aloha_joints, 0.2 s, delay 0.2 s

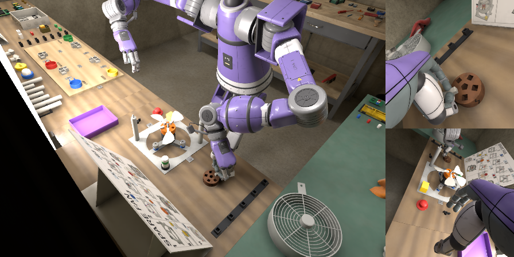R joints 141 87 -121 122 116 -60 -46, 362 -259 194, 0 0 -100, 28 96 0, 70, tips 15 4 125, 24 89 125, 6 89 125, -10 40 66. L joints 94 54 -108 119 41 -102 146, 403 297 17, 2 7 -100, -31 -95 -7, 0, tips 18 -35 106, 19 -55 108, 7 -44 69, -10 -40 61. Torso joints 473. Base. Camera 841 566 727, -52 -49 -70, -72 70 4
[1.643, 0.948, -1.890, 2.077, 0.712, -1.777, 2.540, 0.00, 0.018, -0.035, 0.106, 0.019, -0.055, 0.108, 0.007, -0.044, 0.069, -0.010, -0.040, 0.061, 2.453, 1.520, -2.113, 2.131, 2.029, -1.054, -0.809, 0.72, 0.015, 0.004, 0.125, 0.024, 0.089, 0.125, 0.006, 0.089, 0.125, -0.010, 0.040, 0.066, 0.473, 0.000, 0.000, 0.000]

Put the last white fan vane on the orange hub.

[1.680, 0.949, -1.860, 2.083, 0.785, -1.826, 2.481, 0.00, 0.018, -0.037, 0.105, 0.019, -0.052, 0.106, 0.007, -0.044, 0.067, -0.010, -0.042, 0.059, 2.453, 1.521, -2.113, 2.132, 2.028, -1.054, -0.808, 0.73, 0.015, 0.004, 0.125, 0.024, 0.089, 0.125, 0.006, 0.090, 0.125, -0.010, 0.040, 0.065, 0.473, 0.000, 0.000, 0.000]
